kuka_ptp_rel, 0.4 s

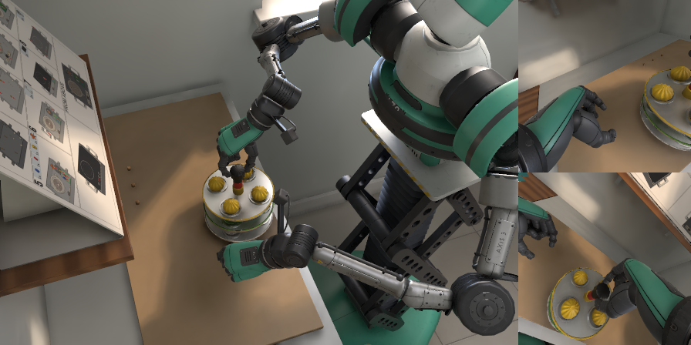R joints 35 46 -47 135 24 -100 67, 396 -134 192, 1 0 -100, 99 -15 1, 17, tips 14 24 124, 15 68 125, 7 45 63, -10 42 57, -22 42 51. L joints 34 38 -50 105 48 -54 39, 469 29 112, -13 -40 -91, -95 31 0, 28, tips 15 -17 124, 15 -76 125, 6 -44 74, -10 -40 66, -21 -39 59. Torso joints 377. Base. Camera 718 610 1152, -29 -57 -77, -89 45 0

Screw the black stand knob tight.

R: PTP_REL {A1 -1.69, A2 11.93, A3 5.31, A4 -0.91, A5 20.81, A6 24.98, A7 -30.53}
R: GRIP(21.4)
R: SET_thumb({thumb_x -1.3, thumb_y -7.1, thumb_z 1.1})
R: SET_index({index_x -0.5, index_y 7.0, index_z 1.0})
R: SET_ring({ring_x 1.3, ring_y -1.3, ring_z 1.4})
R: SET_little({little_x -0.3, little_y -1.2, little_z -0.1})
L: PTP_REL {A1 0.05, A2 -0.10, A3 -0.05, A4 -0.03, A5 -0.10, A6 -0.07, A7 0.07}
L: GRIP(27.3)
